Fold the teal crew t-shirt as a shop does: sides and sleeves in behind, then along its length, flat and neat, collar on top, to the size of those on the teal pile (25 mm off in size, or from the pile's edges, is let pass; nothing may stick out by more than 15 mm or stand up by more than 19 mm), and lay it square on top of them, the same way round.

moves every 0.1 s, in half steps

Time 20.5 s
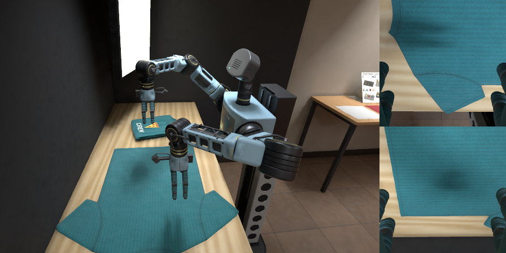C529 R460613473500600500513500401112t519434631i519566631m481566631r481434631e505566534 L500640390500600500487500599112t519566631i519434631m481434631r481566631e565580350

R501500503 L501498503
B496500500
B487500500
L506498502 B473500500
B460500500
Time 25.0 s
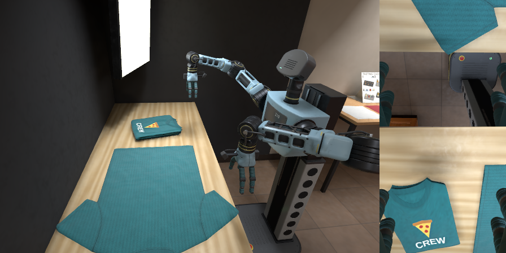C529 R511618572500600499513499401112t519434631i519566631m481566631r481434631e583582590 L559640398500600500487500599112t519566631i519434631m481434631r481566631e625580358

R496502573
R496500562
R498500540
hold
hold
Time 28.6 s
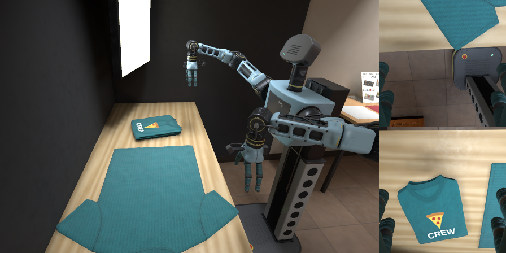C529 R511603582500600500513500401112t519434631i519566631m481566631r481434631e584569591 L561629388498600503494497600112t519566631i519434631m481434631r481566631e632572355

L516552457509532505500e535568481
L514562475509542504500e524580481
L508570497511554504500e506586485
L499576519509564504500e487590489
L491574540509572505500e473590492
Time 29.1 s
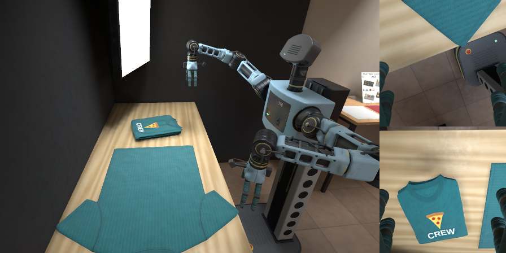C529 R511603582500600500513500401112t519434631i519566631m481566631r481434631e584569591 L563642383497599512528489595112t519566631i519434631m481434631r481566631e637589351

L484570558506578507500e454596497
L478562569501582509500e442566501
L476550574496586509500e429546507
L477540572490586509500e423526511
L480532565489582507500e424518514
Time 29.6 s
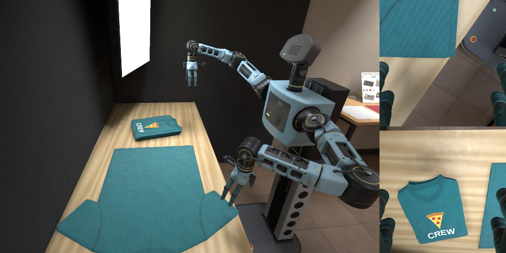C529 R511603582500600500513500401112t519434631i519566631m481566631r481434631e584569591 L558656398500599513579492561112t519566631i519434631m481434631r481566631e624603352

L481526555485574505500e431506512
L486518542485564505500e439500515
L489514530485552505500e450492513
L493508519488538504500e464492510
L496504511492524503500e476492508
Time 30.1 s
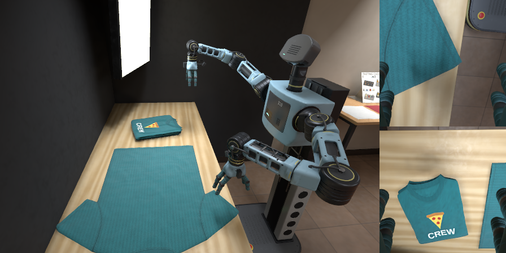C529 R510603582500600500513500401112t519434631i519566631m481566631r481434631e584569591 L554660406500600502598499518112t519566631i519434631m481434631r481566631e611603355

L500502504496512500500
hold
hold
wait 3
L504498500
hold
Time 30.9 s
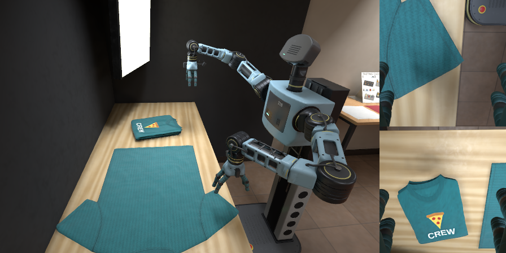C529 R511603582500600500513500401112t519434631i519566631m481566631r481434631e584569591 L554660407500600500599500513112t519566631i519434631m481434631r481566631e610602355

hold
hold
R504512489500492500500t500501500i500499500m500499500r500501500 L503502499t500498500i500502500m500502500r500498500
R503524480500484500500t500504501i500494502m500494502r500506502 L503506499t500496501i500507502m500507502r500494502
R503536469500478500500t500503500i500497500m500497500r500503500 L503508499t500497500i500503500m500503500r500497500
R503542465500474500500t500506502i500490503m500490503r500510503 L500510500t500494502i500510503m500510503r500490503
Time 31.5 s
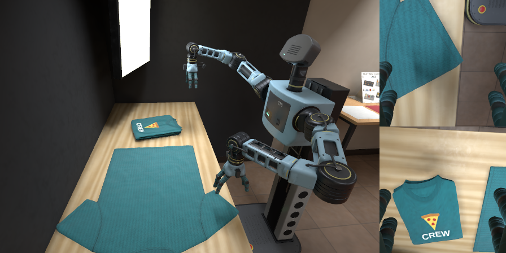C529 R511606579500600500521500402109t519437632i519562632m481562632r481438632e584570591 L554661407500600500599500513109t519563632i519438632m481438632r481562632e610603355

R503548458500470500500t500503499i500498499m500498499r500502499 L500510500t500497499i500502499m500502499r500498499
R502554456498466499500t500506501i500491502m500492502r500509502e493524506 L502512501t500494501i500509502m500509502r500492502
R503558452498464499500t500501499i500501498m500501498r500499498 L503512499t500499499i500500498m500500498r500500498
R502560449497462501500t500503499i500499498m500499498r500501498 L503514499t500498500i500503500m500503500r500497500
R503564448499462502500 L503514499t500489502i500515502m500515502r500484502
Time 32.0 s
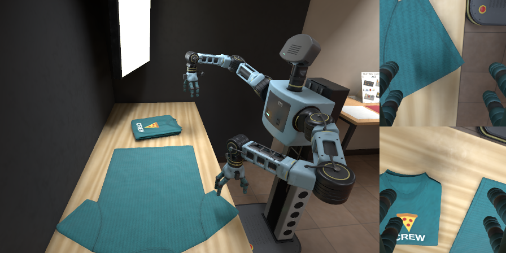C529 R511619569501600500545500410099t519442632i519557632m481557632r481443632e583574593 L554664407500600500599500513098t519558632i519444632m481444632r481557632e610603355

R503566446499460502500t500503499i500498499m500498499r500502499e485524499 L503516499t500497499i500502499m500502499r500498499
R504568444500458500500t500505500i500496500m500496500r500504500 L502516501t500498499r500500498
R502570443498456499500t500505500i500495500m500495500r500505500 L502516501t500501498i500497497m500497497r500503497
R501572441498456499500t500506500i500495500m500495500r500505500 L502516501t500497500i500501499m500501499r500499499
R503572441497456501500t500505500i500495500m500495500r500505500 L503516499t500496500i500503500m500503500r500496500
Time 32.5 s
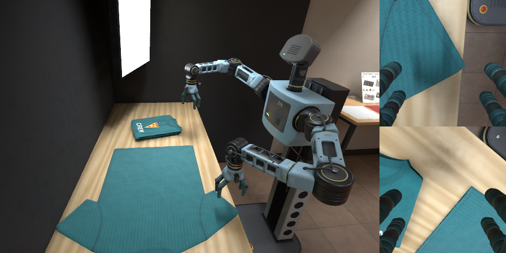C529 R511634557501600500571500429087t519449631i519553631m481553631r481447631e579578591 L554668407500600500599500513088t519552631i519448631m481448631r481552631e610605355

R504572439499454502500t500505500i500495500m500495500r500505500 L503516499t500495500i500505500m500505500r500495500
R503572441499454502500t500506500i500495500m500495500r500505500 L503516499t500496500
R501574441499454502500t500505500i500495500m500495500r500505500 L502516501t500496500i500504500m500504500r500496500
R501572441497456501500t500505500i500495500m500495500r500505500 L500516500t500496500i500504500m500504500r500495500
R502572443498458499500t500505500i500495500m500495500r500505500 L500516500t500496500i500505500m500505500r500495500
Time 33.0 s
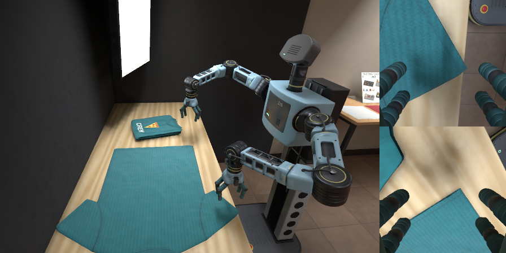C529 R511651544500600500591500458073t519457631i519546631m481546631r481454631e572581587 L554671407500600500599500513076t519546631i519454631m481454631r481546631e610606356

R503568446500458500500t500505500i500495500m500495500r500505500 L503516499t500496500i500509500m500509500r500495500
R503566448499460502500t500505500i500495500m500495500r500505500e465510468 L503516499t500495500i500504500m500504500r500495500
R503564448499460502500t500505500i500495500m500495500r500505500 L502514501502500501500t500495500i500505500m500505500r500495500
R502560449499462502500i500495500m500495500r500505500 L502514501t500495500i500505500m500505500r500495500
R503558454500464500500t500504500i500495500m500495500r500505500 L502512501t500495500r500495500
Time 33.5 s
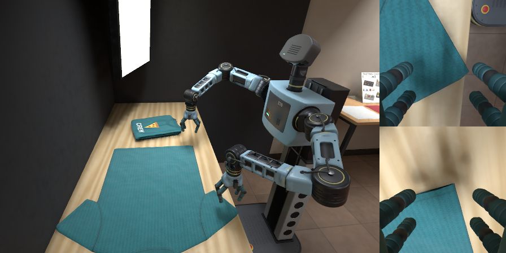C529 R511666532500600501599500488059t519464631i519539631m481539631r481461631e565584580 L554675407500600500599500513061t519539631i519461631m481461631r481539631e610607356

R503552458498468499500t500503500i500495500m500495500r500505500 L502512501t500495500i500505500m500505500r500495500
R502548460497470501500t500504500i500495500m500495500r500505500 L502510501t500495500i500505500m500505500r500495500
R503542465497474501500i500495500m500495500r500505500 L502510501t500495500i500505500m500505500r500495500
R502536471499478502500t500505499i500493499m500493499r500507499 L502508501t500494499i500509499m500509499r500491499
R503522482499486502500t500510499i500485498m500485498r500515498 Lt500488497i500518496m500518496r500482496
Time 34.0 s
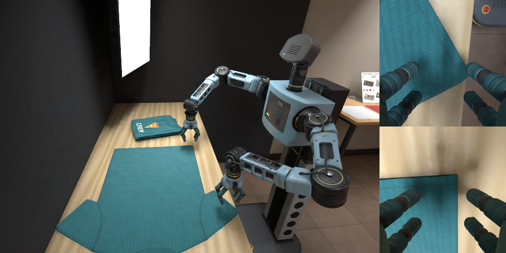C529 R511676523501600500600499510047t519469631i519532631m481532631r481468631e559589573 L554678407500600501599500513046t519531631i519468631m481468631r481532631e609608356

R502510490t500502500i500497500m500497500r500503500 Lt500500499i500501500m500501500r500499500
Rt500497501i500503501m500502501r500497501 Lt500503501i500496501m500496501
R502498501500500500500m500506501
hold
Li500498500m500498500
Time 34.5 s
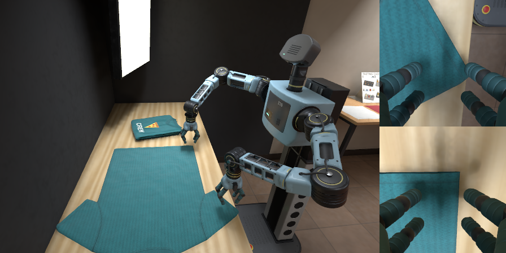C529 R511678522500600500599500513045t519469631i519531631m481530631r481469631e559589572 L554678407500600501599500513045t519531631i519470631m481470631r481530631e609608356

hold
Lr500501500
R501500503
hold
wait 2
R500506500 L502506501
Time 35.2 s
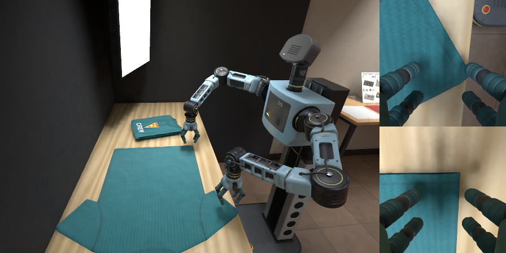C529 R511678522500600500599500513046t519469631i519531631m481531631r481469631e559589573 L554678407500600501599500513046t519531631i519469631m481469631r481531631e609608356

R500512500 L500512500
R498520499 L500520500
R497524501 L498524499
R496528500 L498528499
R496530500 L497530501499502502500
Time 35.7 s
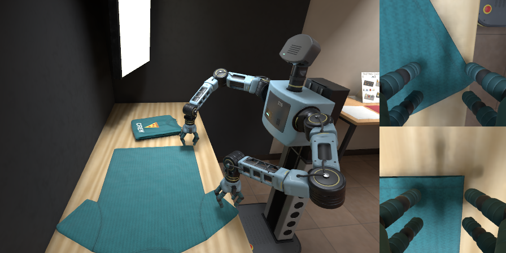C529 R510683522501600500599499513046t519469631i519531631m481531631r481469631e558592571 L553683407500600501599500513046t519531631i519469631m481469631r481531631e609609357

R496530499 L497530501
R496528500 L497528501
R496524499 L498524499
R498520499 L500520500
R500512500 L500514500
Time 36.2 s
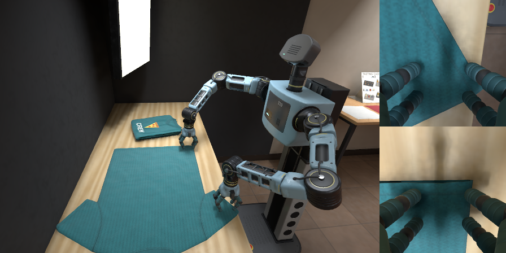C529 R509689522500600500599500513046t519469631i519531631m481531631r481469631e556595569 L552689407500600500599500512046t519531631i519469631m481469631r481531631e608612358

hold
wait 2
R502500501
R502502501 L502500501
R502504501 L502502501
R502504501 L502504501
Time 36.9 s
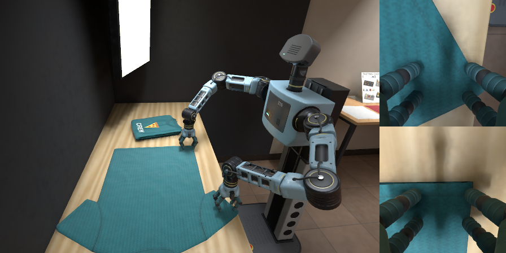C529 R509690522500600500599500513046t519469631i519531631m481531631r481469631e556596568 L552690407500600500599500512046t519531631i519469631m481469631r481531631e607612358

R502504501 L502506501
R502504501 L502506501
R502504501 L502506501
R502506501 L502504501
L502504501
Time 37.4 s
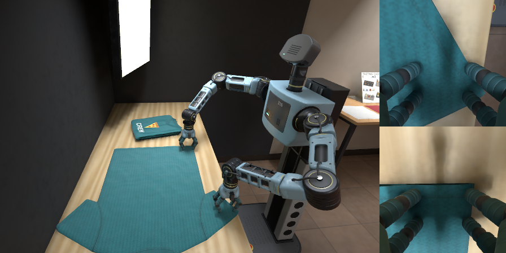C529 R509691522500600500599500513046t519469631i519531631m481531631r481469631e556596568 L552691407500600500599500512046t519531631i519469631m481469631r481531631e607613358

R502506501 L502504501
L502506501
R502506501 L502506501
Rt500501500i500499500m500499500r500501500 L500506500t500499500i500501500m500501500r500499500
R502504501500498500500t500504499i500493499m500494499r500507499 Lt500496499i500507499m500507499r500494499
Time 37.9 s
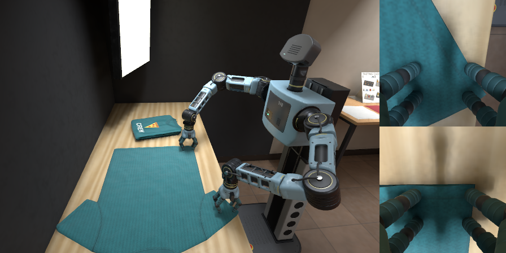C529 R509692522500600500599500513046t519469631i519531631m481531631r481469631e556597568 L552692407499600500599501512045t519531631i519469631m481469631r481531631e607613358

Rt500508499i500488498m500488498r500512498 Lt500492499i500512498m500512498r500488498
Rt500508498i500487497m500488497r500513497 Lt500491498i500514497m500514497r500486497
R503504499t500508499i500489498m500489498r500512498 L503504499t500491498i500514497m500514497r500486497
R504504500i500494499m500495499r500507499 L504502500t500494499i500508498m500508498r500492498
Ri500499501m500499501r500502501 Li500503500m500503500r500498500
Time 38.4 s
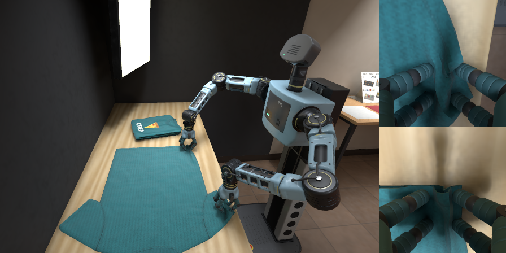C529 R508692522500600500599500514022t519479629i519517629m481517629r481482629e556597568 L552692407499600500599500512020t519520629i519484628m481484628r481516628e607613358

Rt500501501 L504502501t500499501i500499501m500500501r500501501
R504504501i500502501m500502501r500498501 L502504501t500501502i500498502m500498502r500503502
Ri500502501m500502501 Li500498502m500498502r500503502
hold
Rt500500501i500502501
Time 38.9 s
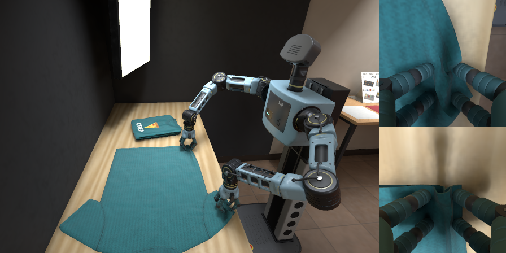C529 R509692522499600500599501514023t519480630i519519630m481519630r481481630e556597568 L552692407499600500599501512019t519519630i519483630m481483630r481517630e607613358

Rr500498501 L500504500m500498501
Rt500498501i500503501m500502501r500497501 Lt500502500i500496501m500496501r500503501
Rt500496501i500505501m500505501r500495501 Lt500504500i500493501m500493501r500506501
Rt500495501i500506501m500506501r500494501 L502504501t500506500i500492501m500492501r500508501
Rt500495501i500506501m500506501r500494501 Lt500505501i500492501m500492501
Rt500494501i500506501m500505501r500494501 Lt500504501i500492501m500492501r500507501
Lt500503501i500493501m500493501r500506501
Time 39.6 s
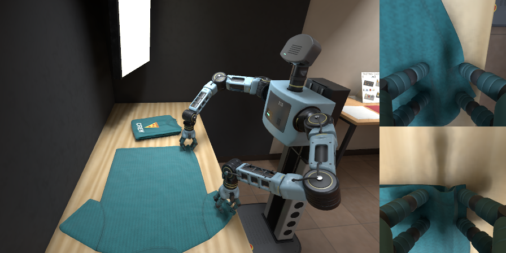C529 R509692522499600500599501514030t519477631i519524631m481524631r481477631e556597568 L552692407499600500599501512031t519525631i519477630m481477630r481523630e607613358

Rt500495500i500504500m500504500r500495500 Li500494501r500506501
R502504501t500499500i500499500m500499500r500499500 Lt500501500i500498501m500498501r500503501
Rt500505499i500493498m500493498r500507499 Lt500494499i500507499m500507499r500493499
Rt500509498i500486497m500486497r500514497 Lt500488497i500516496m500516496r500484496
R502506501t500514496i500480494m500481494r500520494 Lt500484495i500523492m500523492r500477492
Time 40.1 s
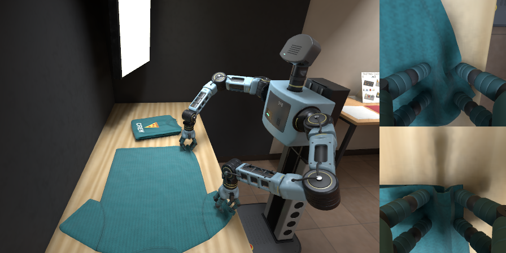C529 R508692522500600500599500514020t519481629i519517629m481517629r481482629e556597568 L552692407499600500599501512019t519518630i519483629m481483629r481517629e607613358

Rt500512497i500483494m500483494r500517494 Lt500487495i500520493
R504502501t500507499i500491497m500491497r500510497 Lt500493499i500510498m500509498r500491498
Rt500502501i500499501m500498501r500502501 Lt500500502i500500502m500501502r500499502
R503502503t500499502i500502503m500501502r500499502 L502500501t500502502i500497502m500498502r500502502
Ri500503502m500502502r500498502 L502504501i500497502m500498502r500502502
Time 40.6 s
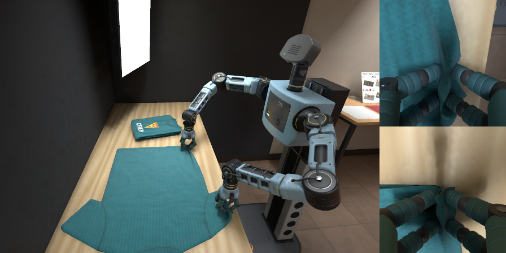C529 R509692522500600500599500514006t519488629i519509628m481510628r481490628e556597568 L552692407499600500599501512004t519512629i519492627m481491628r481509628e607613358

R502506501i500503502m500502502r500497502 Lt500501501i500496502m500497502r500503502
R502506501t500499501m500502501 Lt500501501i500496502m500496502r500504502
Rt500498501i500503501m500503501r500497501 Lt500502501i500495502
Ri500502501r500497501 Lt500502501i500495502m500496502r500504502
Rt500497501i500504501m500504501r500496501 Lt500503501i500494502m500495502r500505502
Rt500495502i500506502m500505502r500494502 L500504500t500505502i500492503m500492503r500508503
R501504503t500493502i500507502m500507502r500492502 Lt500506502i500491503m500491503r500509503
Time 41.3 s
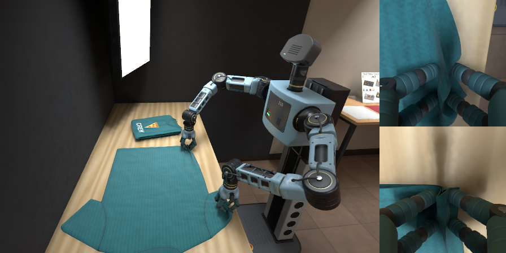C529 R509692522500600500599500514010t519487629i519513630m481514630r481487629e556597567 L552692407499600500599501512010t519514630i519488629m481489629r481511629e607613358

Rt500493502i500507502 Lt500506501m500491502r500509502
Rt500493502i500507501m500506501r500493502 Li500492502m500492502r500509502
Rt500494502i500506501m500506501r500494502 Lt500504500i500492502m500492502r500508502
Ri500505501r500494502 Li500492502m500492502r500508502
Rt500498500i500501500m500501500r500499500 L500506500t500499500i500497501m500496501r500504501
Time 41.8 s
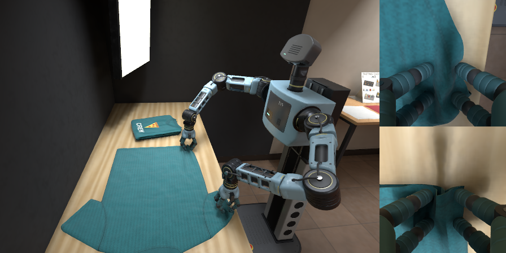C529 R509692522500600500599500514022t519481631i519520631m481520631r481482631e556597568 L552692407499600500599501512022t519521631i519482630m481482630r481518630e607613358

Rt500504499i500493498m500493498r500506498 L500504500t500494499i500506499m500506499r500494499
R500506500t500507497i500487496m500487496r500511496 Lt500488496i500516495m500515495r500485495
Rt500510497i500484495m500483495r500515495 Lt500485494i500522491m500522491r500478491
Rt500510496i500485494m500485494r500514494 Lt500488495i500519492m500519492r500481492
Rt500509497i500486494m500486494r500513494 L504502501t500493498i500511496m500511496r500489496
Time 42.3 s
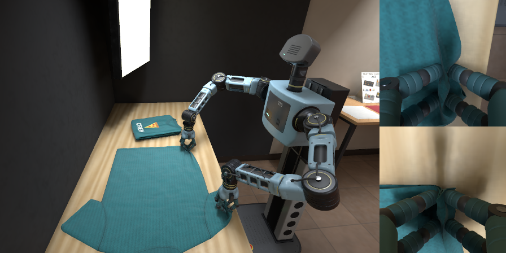C529 R508692522500600500599500514002t519489628i519508627m481509628r481491628e556597568 L552692407500600500599500512001t519511628i519493627m481492627r481509627e607613358

R506502502t500506498i500491496m500490496r500510496 Lt500495499i500507497m500508497r500492497
R504504501t500504500i500495499m500493498r500507498 Lt500497500i500505498m500506498r500494498
Rt500502500i500497499m500495499r500505499 L502504501t500498500i500503499m500504499r500496499
Rt500501501i500499500m500497500r500503500 L502506501t500500501i500501500m500502500r500499500
Rt500500501i500500501m500499500r500501500 Lt500501501i500499501m500500501r500501501
R502506501t500499501i500501501m500501500r500500501 Li500498502m500499502r500502502
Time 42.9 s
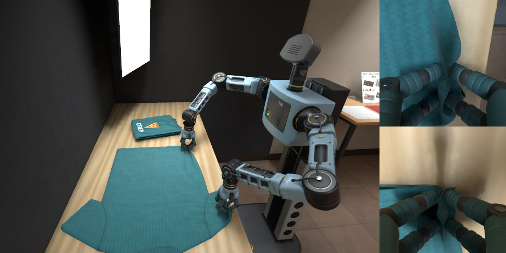C529 R509692522500600500599500514003t518490629i519509629m481509629r481491629e556597568 L552692407499600500599501512002t519511629i519493628m481491628r481509628e607613359

Rm500499500r500501500 Li500500501m500500501r500500501
Rm500499500 L502506501t500499500m500501500
Rt500501500i500497499m500497499r500502499 Lt500497499i500502499m500503499r500497499
R502506501t500505498i500491496m500491496r500509496 L502506501t500493498i500508497m500509497r500492497
Rt500510496i500484492m500483492r500516492 Lt500489495i500514493m500516493r500485493
Rt500517491i500475484m500474484r500526484 L502504501t500484491i500523486m500524486r500476486
R504504501t500518490i500473483m500472482r500528482 Lt500482490i500526484m500527484r500473484
Rt500518490m500472482 Lt500481490i500527482m500528482r500472482
Li500528482
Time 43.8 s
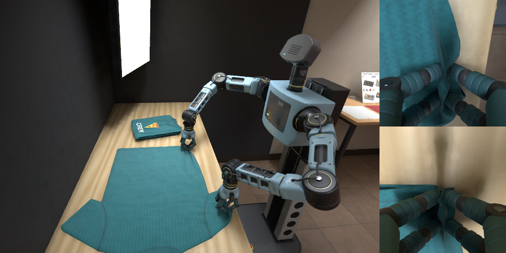C529 R509692522500600500599500514000t518491628i519508628m481509629r481492628e556597568 L552692407499600500599501512000t519510629i519494628m481492629r481508629e607613358

Lr500471482
L503506499
hold
R502506501
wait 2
R506498502 L504498500
R507492503500502500500 L506490500501498498500
R512486502 L510486502
R516482504500502500500 L514482503m500529481
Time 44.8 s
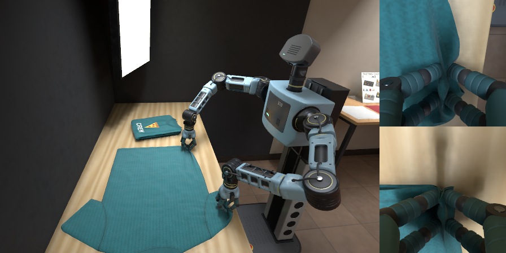C529 R509691522500600500599500513000t518491628i519508628m481509629r481492628e556596569 L553691407500600500599500513000t519510629i519494628m481492629r481508629e608613358

R520484503 L520484503
R524488505 L525488503
R528492504 L528492504
R533492504501500498500 L533494504499500497500
R536494505 L536494505
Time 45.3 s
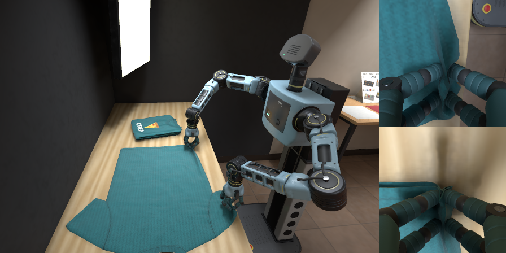C529 R514689523500600500599500513000t518491628i519508628m481509629r481492628e558594572 L558689408500600500599500513000t519510629i519494628m481492629r481508629e611611357

R541496505 L539494504
R541498505 L540496507
R541498505e516510525 L541498505
R538498506 L540500507
R538500506 L539500504
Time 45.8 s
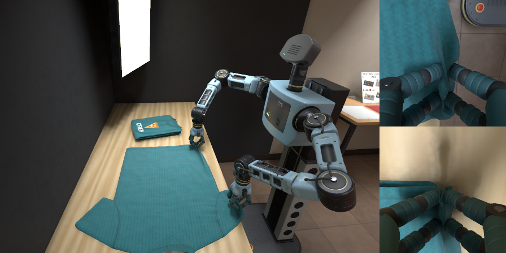C529 R523688524500600500599500513000t518491628i519508628m481509629r481492628e562594578 L566688409501600500599499513000t519510629i519494628m481492629r481508629e615610355

R538500506 L538500506
R538500506 L537500503
R536498505 L536500505
R536500505 L536500505
R535500505 L535498505
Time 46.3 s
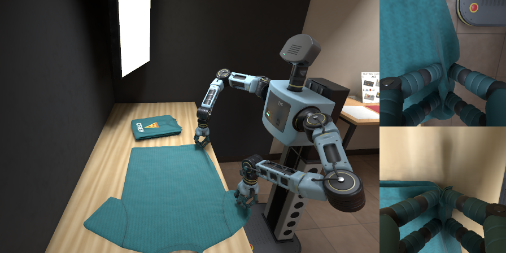C529 R531688525500600500599500513000t518491628i519508628m481509629r481492628e565594582 L574688410501600500599499513000t519510629i519494628m481492629r481508629e620609354

R533500504e511506515 L533498504
R529498502e518512515 L531500503
R528500504e515512516 L528500504
R526500504e514512514 L524500505
R520500503e509504510 L520500503
